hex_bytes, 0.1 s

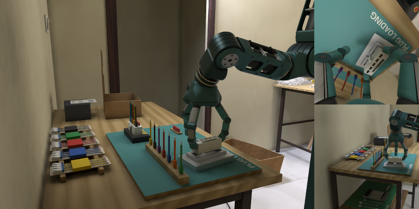R 117 230 636, -1 100 1, 51 1 -86, 91, tips 0 -55 152, 46 27 152, -46 27 152. Base. Camera 302, 0 21 98, 100 1 0

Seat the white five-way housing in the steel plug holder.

7F780281E7F57F880E7C5800800800800800800800800800800800800
